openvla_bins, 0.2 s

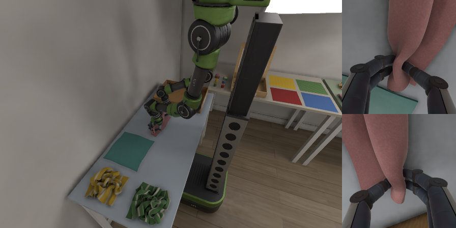R -68 5 1411, -26 66 71, -90 -44 7, 9, tips 0 -13 146, 12 12 146, -12 13 147. L -133 119 1282, -26 65 71, 90 44 -7, 9, tips 0 12 145, 12 -13 146, -12 -15 147. Base. Camera 1760, 0 -75 -66

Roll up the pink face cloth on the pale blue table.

128 127 128 128 129 127 0 128 128 128 128 128 128 128 128 128 127 129 128 127 129 127 0 128 128 128 128 127 129 128 128 128 128 128 128
